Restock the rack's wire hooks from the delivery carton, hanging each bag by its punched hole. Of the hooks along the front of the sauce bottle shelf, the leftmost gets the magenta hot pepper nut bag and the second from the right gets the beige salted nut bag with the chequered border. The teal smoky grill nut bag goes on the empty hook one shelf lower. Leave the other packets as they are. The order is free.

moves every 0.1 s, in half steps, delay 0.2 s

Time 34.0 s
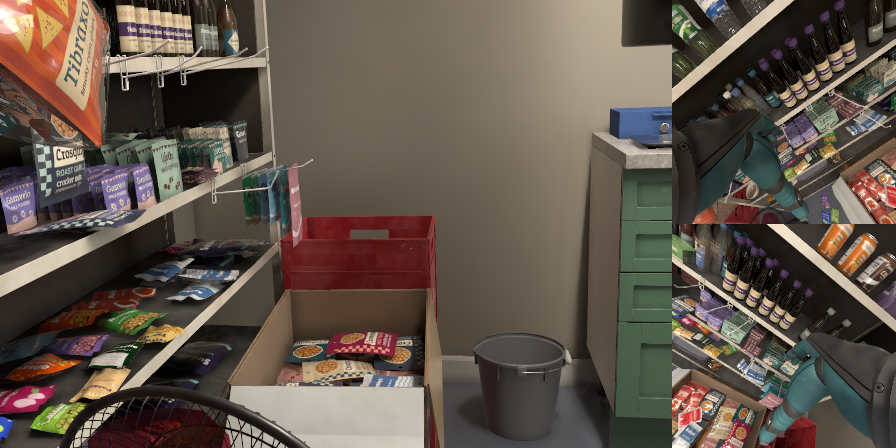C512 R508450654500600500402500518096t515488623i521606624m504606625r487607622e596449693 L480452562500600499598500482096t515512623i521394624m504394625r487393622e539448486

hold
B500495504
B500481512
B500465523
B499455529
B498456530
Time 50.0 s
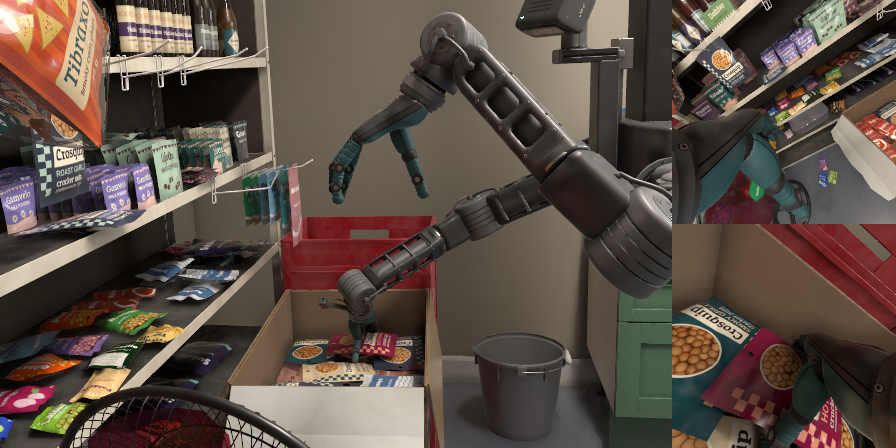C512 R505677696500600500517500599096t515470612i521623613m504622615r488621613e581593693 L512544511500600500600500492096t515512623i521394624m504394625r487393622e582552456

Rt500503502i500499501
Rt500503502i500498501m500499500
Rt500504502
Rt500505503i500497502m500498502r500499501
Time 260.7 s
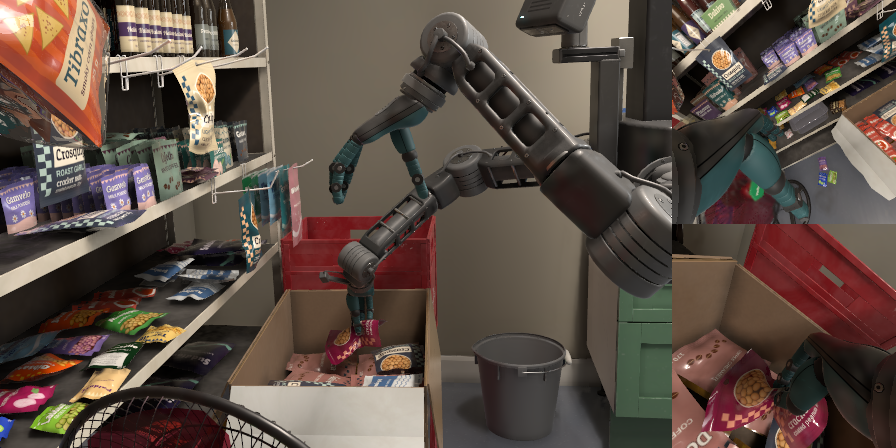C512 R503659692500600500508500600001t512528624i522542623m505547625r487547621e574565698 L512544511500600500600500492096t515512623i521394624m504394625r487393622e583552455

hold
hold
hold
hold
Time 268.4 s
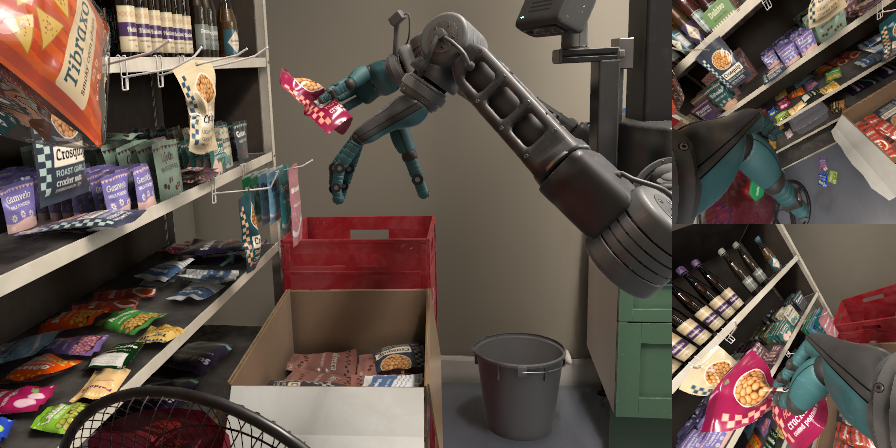C512 R490512596410536473478516596002t513528624i522543623m505547625r487547621e574509664 L512544511500600500600500492096t515512623i521394624m504394625r487393622e583552455

hold
hold
hold
hold
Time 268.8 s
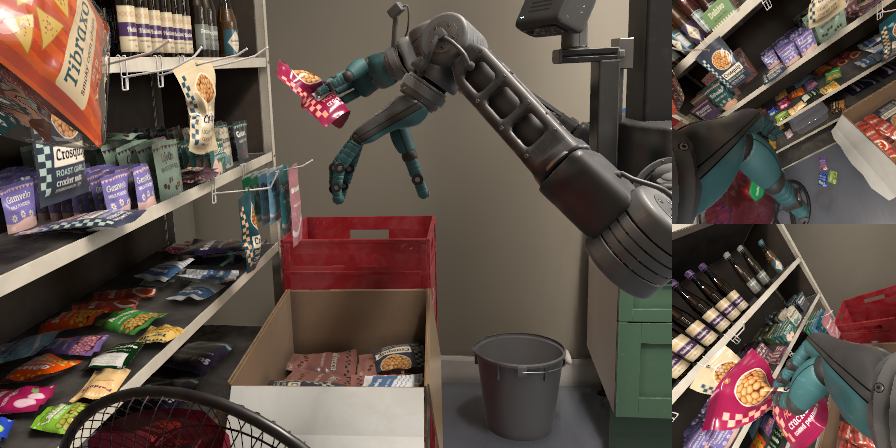C512 R489511595410535473478516596002t513528624i522543623m505547625r487547621e574509663 L512544511500600500600500492096t515512623i521394624m504394625r487393622e583552455

hold
hold
hold
hold
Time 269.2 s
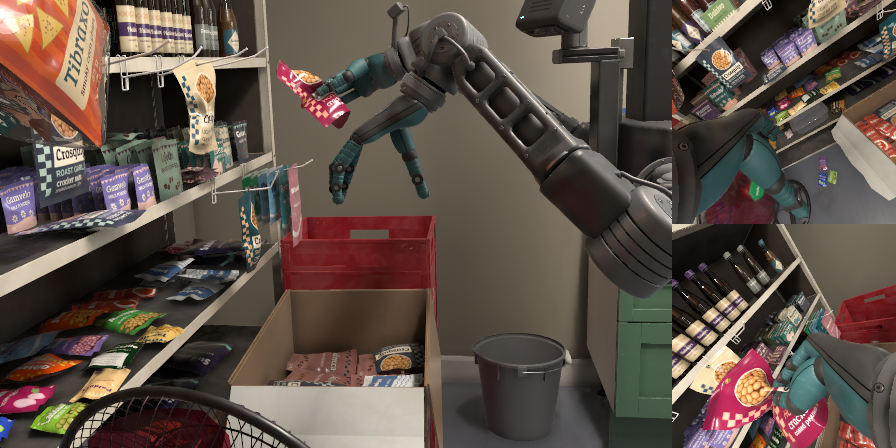C512 R489511595410535473478516596002t513528624i522543623m505547625r487547621e574509663 L512544511500600500600500492096t515512623i521394624m504394625r487393622e583552455

hold
B500502500
B501509500
B502518500
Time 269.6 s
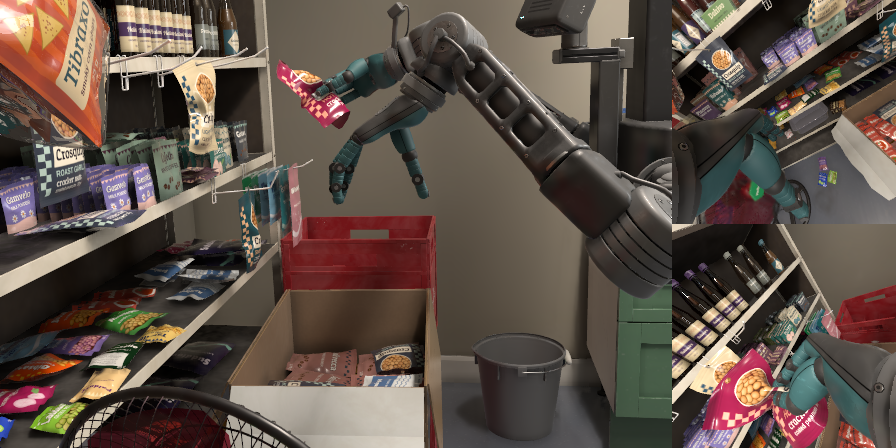C512 R489511595410535473478516596002t513528624i522543623m505547625r487547621e574509662 L512544511500600500600500492096t515512623i521394624m504394625r487393622e583552455

R500498496 B503528500
B504537500
B505546501
B505553501
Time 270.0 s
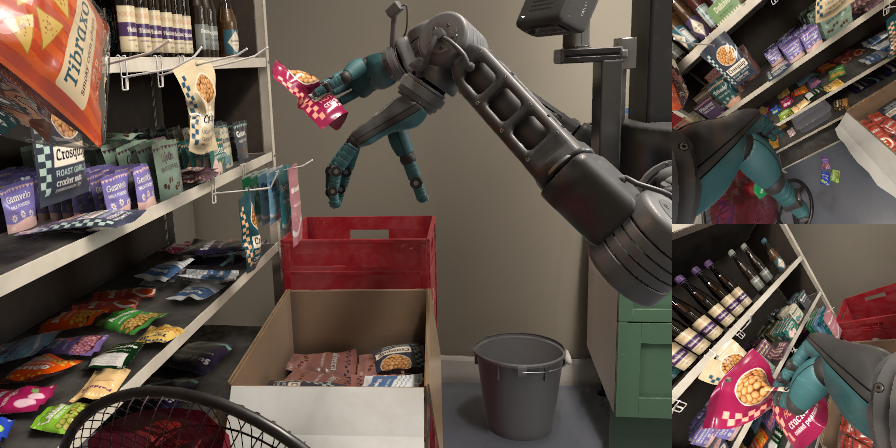C512 R487511585410535473478516596002t513528624i522543623m505547625r487547621e572509652 L510544500500600500600500492096t515512623i521394624m504394625r487393622e580552444

B506558500
B507563500
B507566500
B507568501
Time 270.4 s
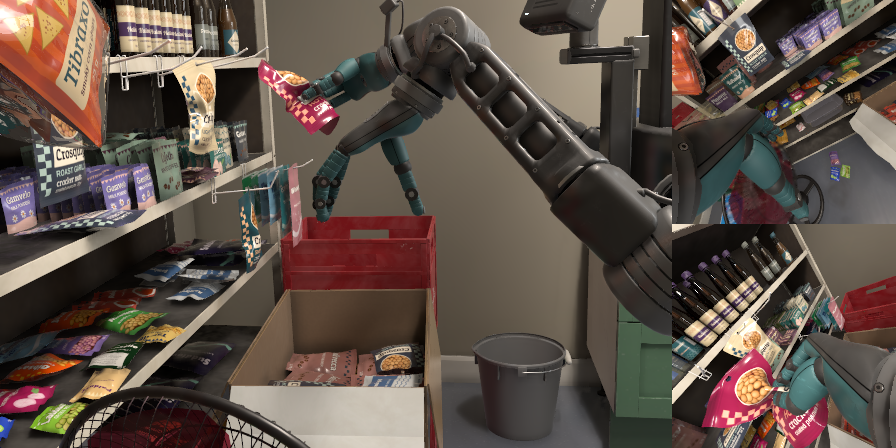C512 R483511560410535473478516596002t513528624i522543623m505547625r487547621e567508627 L505544476500600500600500492096t515512623i521394624m504394625r487393622e576552420

B507569501
B507569500
B507566500
B507562501
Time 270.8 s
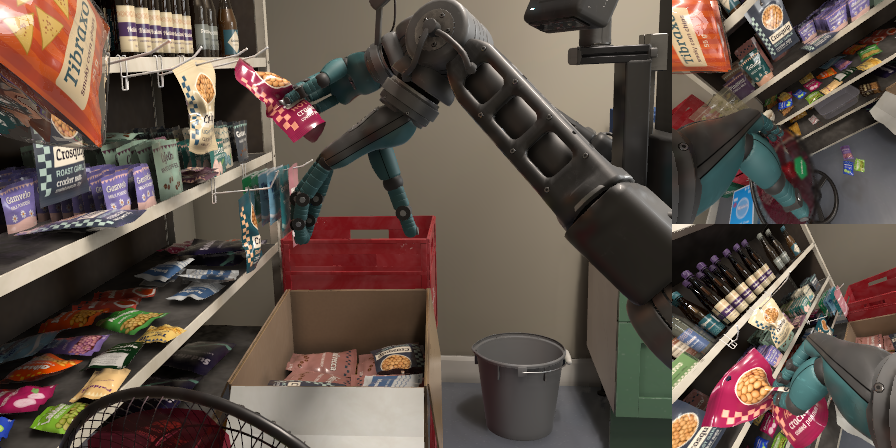C512 R478511530410535473478516596002t513528624i522543623m505547625r487547621e562508598 L500544446500600500600500492096t515512623i521394624m504394625r487393622e571552390

B506557501
B505551500
B505544500
B504536500
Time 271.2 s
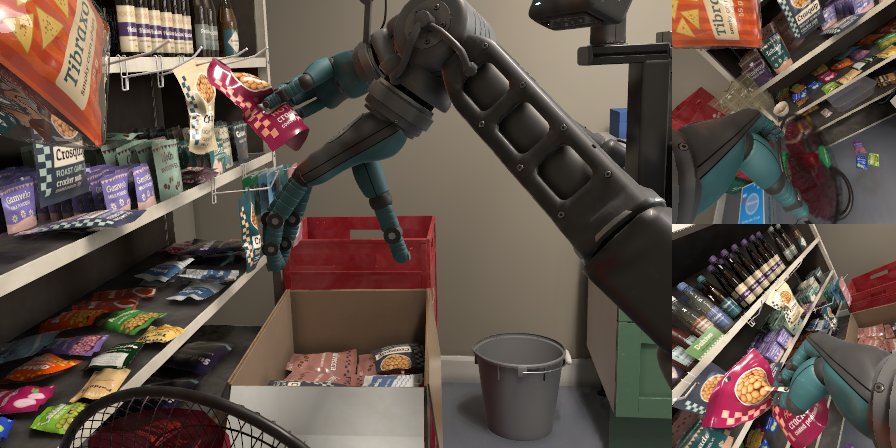C512 R473511504410535473478516596002t513528624i522543623m505547625r487547621e557508573 L496544420500600500600500492096t515512623i521394624m504394625r487393622e567552365

B503527500
B502518500
B500508500
hold
